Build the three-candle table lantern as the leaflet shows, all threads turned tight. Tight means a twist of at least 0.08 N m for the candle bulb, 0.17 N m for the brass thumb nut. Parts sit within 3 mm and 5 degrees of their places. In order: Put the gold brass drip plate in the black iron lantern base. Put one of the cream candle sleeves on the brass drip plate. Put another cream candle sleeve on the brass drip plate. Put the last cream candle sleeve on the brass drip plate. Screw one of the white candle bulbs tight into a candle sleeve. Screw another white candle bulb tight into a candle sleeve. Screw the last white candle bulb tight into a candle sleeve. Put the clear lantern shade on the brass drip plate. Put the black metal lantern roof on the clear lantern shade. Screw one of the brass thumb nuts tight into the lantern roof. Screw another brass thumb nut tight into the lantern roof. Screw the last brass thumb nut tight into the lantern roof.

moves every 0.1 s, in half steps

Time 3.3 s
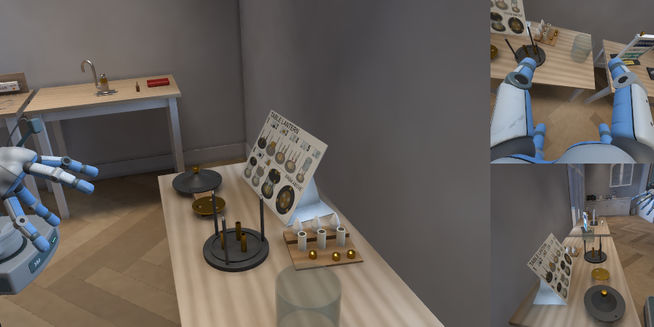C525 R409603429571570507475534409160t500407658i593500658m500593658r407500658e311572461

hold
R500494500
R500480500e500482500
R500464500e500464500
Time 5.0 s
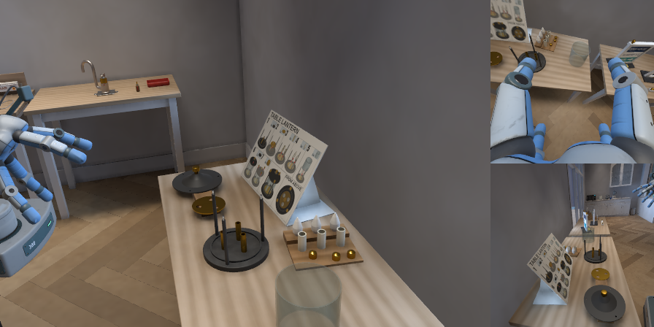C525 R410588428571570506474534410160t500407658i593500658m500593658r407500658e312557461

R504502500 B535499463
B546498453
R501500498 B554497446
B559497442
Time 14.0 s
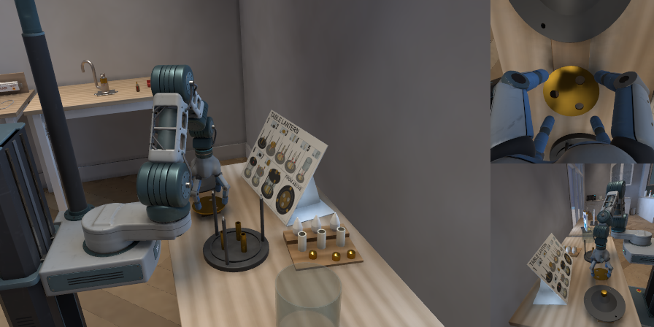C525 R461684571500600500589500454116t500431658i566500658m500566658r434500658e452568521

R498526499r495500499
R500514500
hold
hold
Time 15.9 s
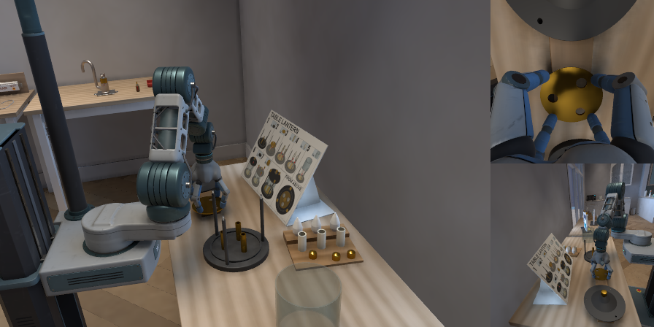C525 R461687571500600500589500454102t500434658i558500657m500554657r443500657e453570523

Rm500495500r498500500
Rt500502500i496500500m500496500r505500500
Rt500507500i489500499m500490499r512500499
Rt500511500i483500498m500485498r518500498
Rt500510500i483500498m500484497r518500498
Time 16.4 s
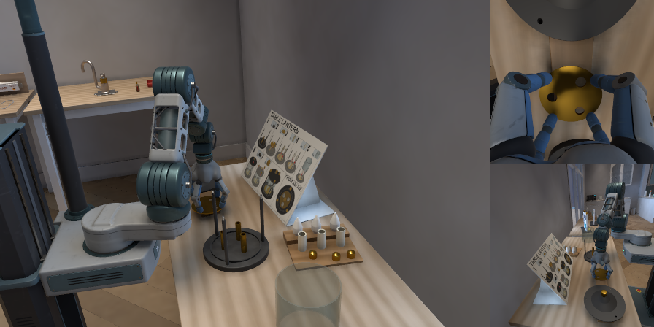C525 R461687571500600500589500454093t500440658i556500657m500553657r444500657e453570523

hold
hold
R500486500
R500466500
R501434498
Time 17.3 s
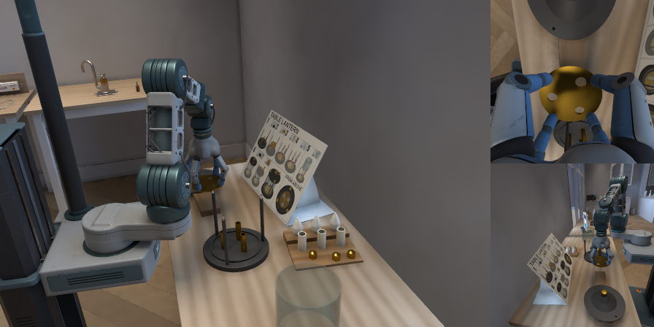C525 R462661567500600500589500454093t500440658i556500657m500553657r444500658e450561507

R525404447
R531416431
R534428419500502500500
R537442409
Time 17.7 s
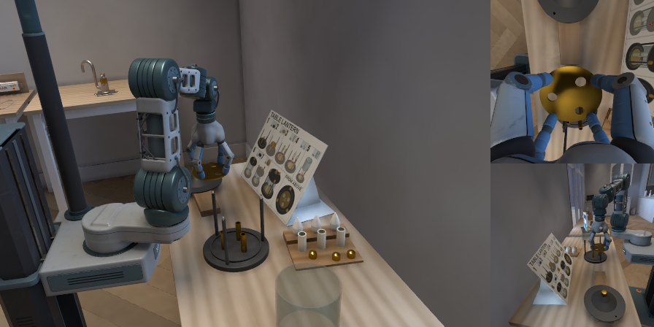C525 R469645552500600501588500453093t500440658i556500657m500553657r444500658e448557489

R542456403497504501500
R544466399
R544474397
R545482395500504500500
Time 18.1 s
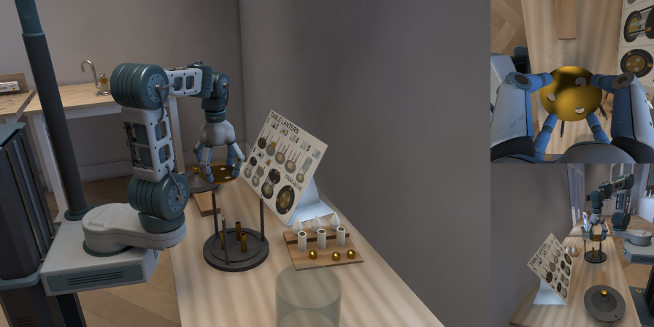C525 R478638531500600500587500451093t500440658i556500657m500553657r444500658e443557472

R544496397
R537528409498502499500
R529562430498502499500
R519588458
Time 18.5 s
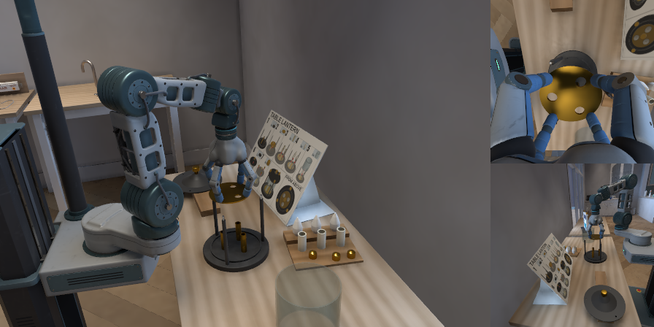C525 R485647514500600500586500450093t500440658i556500657m500553657r444500658e439557464

R509602482
R501602496
R500592500
R500568500
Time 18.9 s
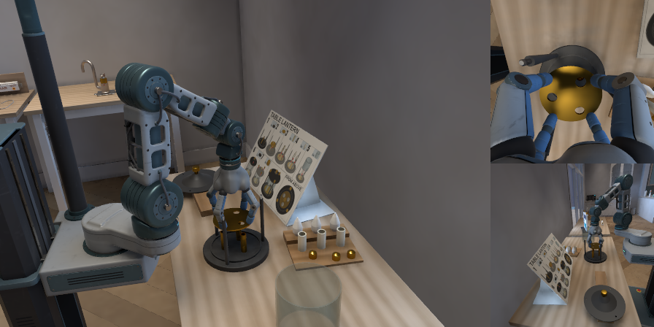C525 R486668512500600500586500450093t500440658i556500657m500553657r444500658e446557471

R497542501
R499518502
hold
R500498500
hold
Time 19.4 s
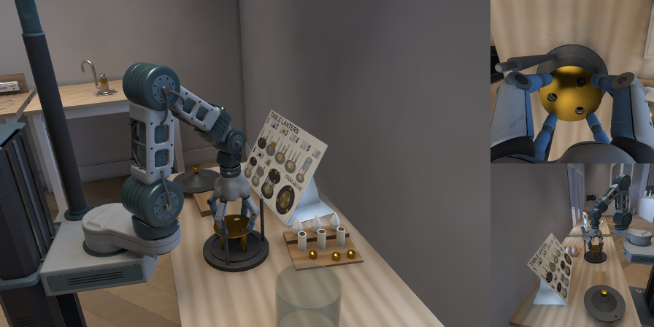C525 R486672512500600500586500450093t500440658i556500657m500553657r444500658e449558474

R500500500
R503506499
R505512498
R503514497
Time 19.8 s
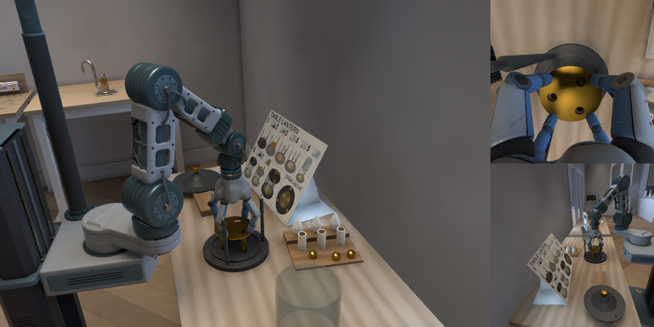C525 R487674512500600500586500450093t500440658i556500657m500553657r444500658e450558475

R503514499e510508502
R500520500
R498528499
R499536502
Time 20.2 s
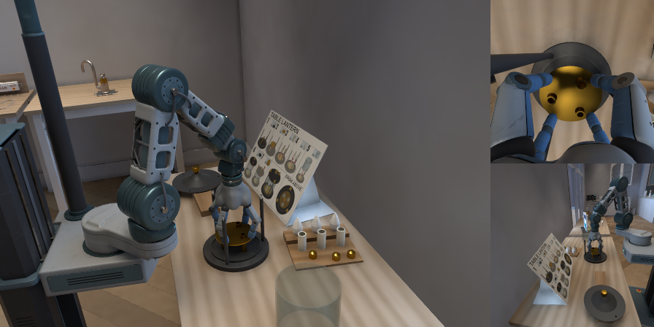C525 R487679512500600500586500450093t500440658i556500657m500553657r444500658e453559477

R500540500
R499542497e524516522
R500540500e524520522
R500528500e516514515
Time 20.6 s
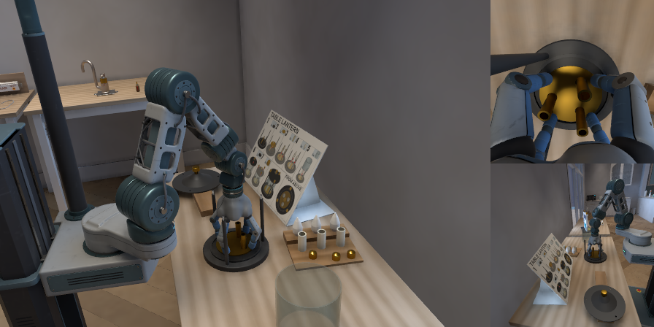C525 R487688512500600500586500450093t500440658i556500657m500553657r444500658e458563483

R500514500
R498504499
hold
R500500500
hold
R500502500r517500497
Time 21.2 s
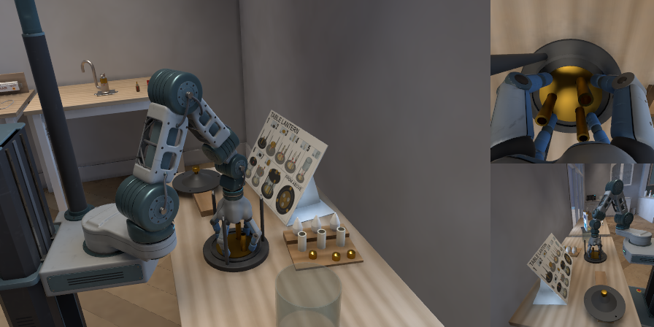C525 R487690512500600500586500450093t500440658i556500657m500553657r444500658e460564484

Rt500502500i490500499m500491499r511500499
Rt500497500i502500500m500504500r498500500
Rt500493500i510500500m500513500r490500500
Rt500492500i512500500m500516500r488500500
Rt500493500i512500500m500516500r487500500
Rm500508500r490500500
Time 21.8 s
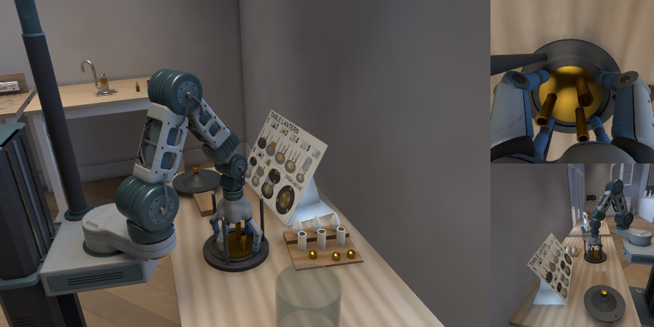C525 R487690512500600500586500450113t500433658i566500658m500565658r434500658e460564484

Ri501500500m500504500r497500500
R501496498t500501500r500500499
R501482498
R501464498m500504500
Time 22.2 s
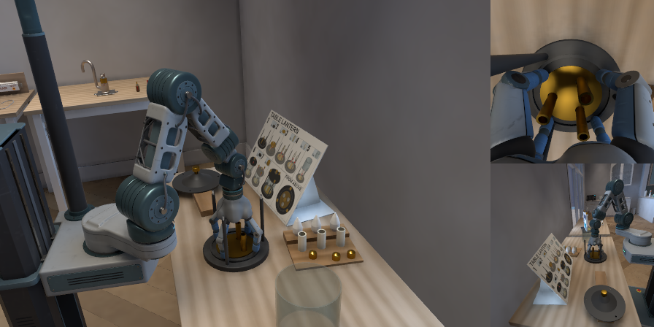C525 R487688512500600500586500450116t500432658i568500658m500567658r432500657e459563483

R500440500m500501500
R499426502
R499436502m500499500
R500456500r500500501
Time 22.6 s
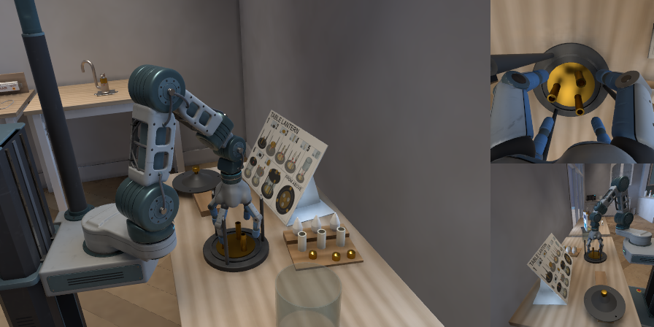C525 R487675512500600500586500450117t500432658i568500658m500568658r433500657e451559475

R502478501
R500492500
hold
hold
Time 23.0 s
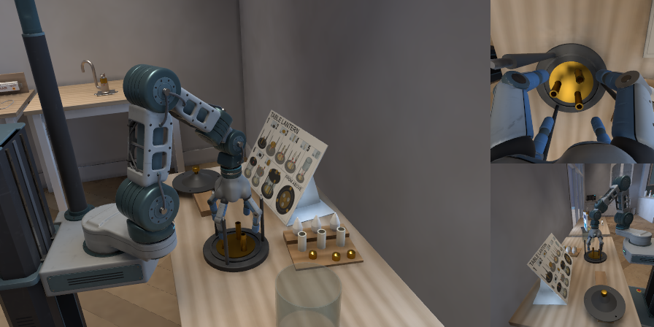C525 R487672512500600500586500450116t500432658i568500658m500568658r433500658e449558473

R500484500t500505500i494500500m500495500r505500500
R502464501t500511500i488500500m500489500r511500500
R500438500t500511500i488500500m500489500
R500418500t500511500i488500500m500489500r511500500
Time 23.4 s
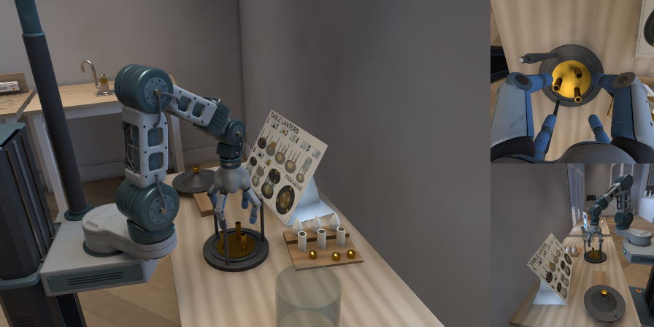C525 R487662512500600500586500450097t500443658i557500658m500558658r442500658e446558470

R504402500t500512500i488500500m500488500r511500500
R513400499t500512500i488500500m500488500r512500500
R547422495499504502500t500512500i488500500m500488500r512500500
R582450493499506502500t500513500i488500500m500487500r513500500
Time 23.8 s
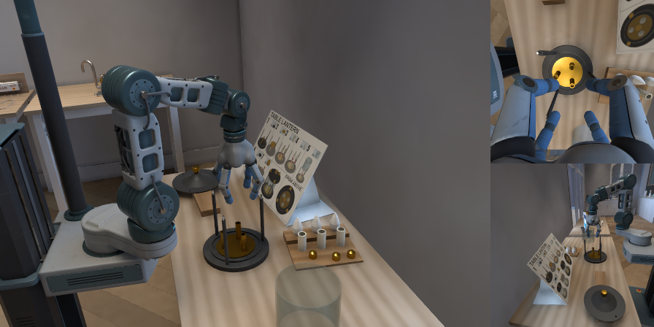C525 R493644511500600501586500448069t500457658i544500658m500545658r455500658e441557465

R604474491499508502500t500513500i487500500m500487500r513500500
R611486492498508499500t500511500i487500500m500487500r513500500
R609496489499508497500i494500500m500494500r506500500
R609510491499508497500i495500500m500494500r506500500
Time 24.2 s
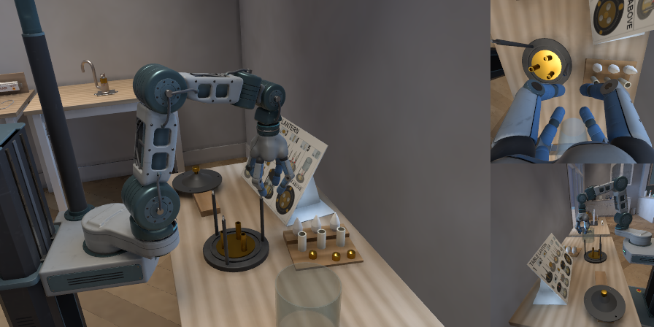C525 R516641509499600500582501443044t500470658i532500658m500533658r467500658e454559473

R602532491501508498500t500504498i495500498m500495498r506500498e581528529
R593556493501506498500t500501500i498500500m500497500r503500500e579534524
R572578492499504497500r501500500e569536521
R551594496499504497500
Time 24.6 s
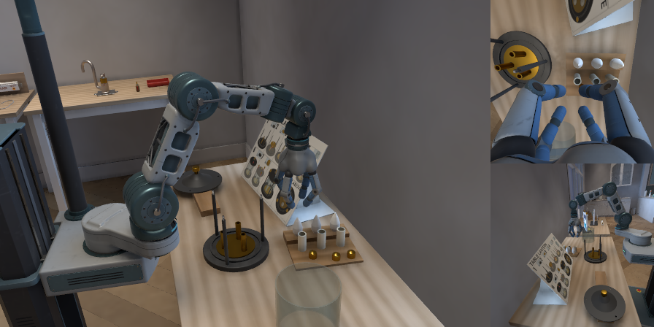C525 R533654508499600500580501440040t500471658i529500657m500530658r470500658e470565479

R529598498
R514592497
R504570500
R500544500
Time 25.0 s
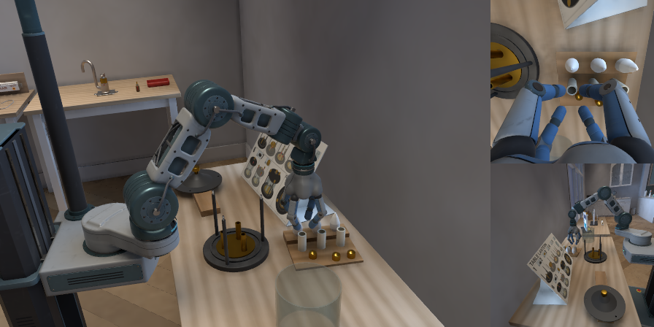C525 R536671508500600500580500439040t500471658i530500658m500530658r470500658e478571482

R498522499
hold
R500500500
hold
R500502500
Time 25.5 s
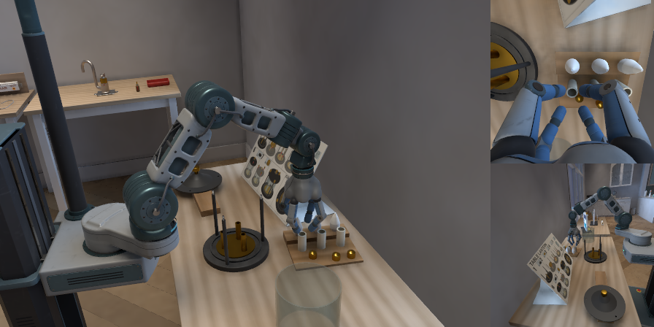C525 R536673508500600500580500439040t500471658i530500658m500530658r470500658e479572482

R500514500
R500526500
R499536502
R500540500
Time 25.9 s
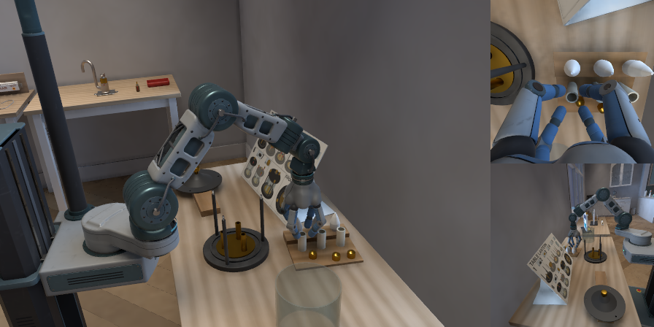C525 R536679508500600500580500439040t500471658i530500658m500530658r470500658e481573483

R500536500
R500528500
R500516500
R500506500
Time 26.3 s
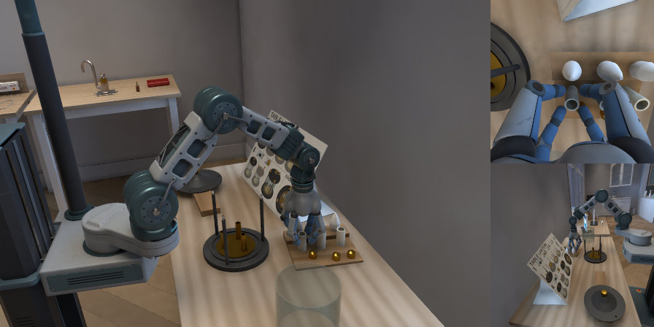C525 R536684508500600500580500439040t500471658i530500658m500530658r470500658e483576484

hold
hold
Rt500506500i494500500m500494500r506500500
hold
Rt500506500i494500500m500494500r506500500
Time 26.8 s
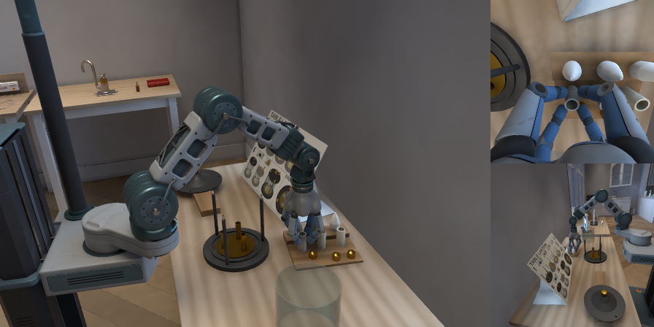C525 R536684508500600500580500439030t500476658i525500658m500525658r475500658e483576484

Rt500502499i498500499m500497499r502500499
Rt500505498i493500497m500493497r507500497
Rt500501500i499500500m500499500r501500500
R500490500t500504499i494500498m500494498r506500498
R500476500t500507497i490500496m500490496r510500496
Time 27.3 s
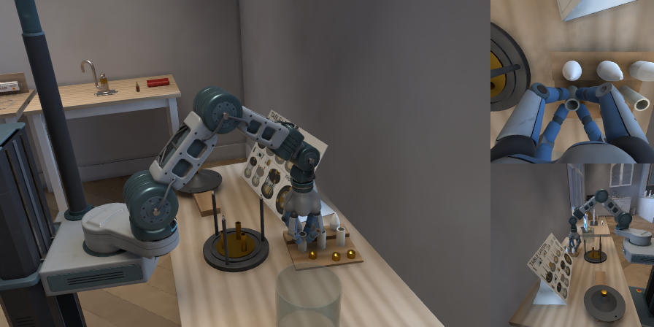C525 R536683508500600500580500439023t500479657i521500657m500521657r479500657e483575484

R500450500t500509495i486500493m500486493r514500493
R500422500t500508496i489500494m500488494r511500494
R496402500t500506497i490500495m500489495r510500495
R491394501t500507497i489500495m500488494r511500495
